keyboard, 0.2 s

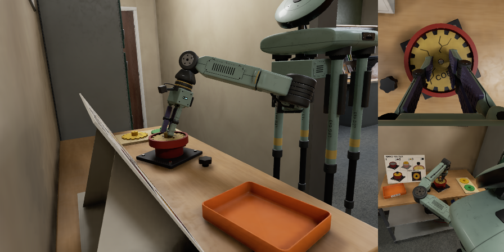R -80 215 887, -36 92 -19, -46 0 89, 27. Camera 317, -1 22 97, 100 5 0

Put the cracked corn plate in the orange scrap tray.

> r14 x27
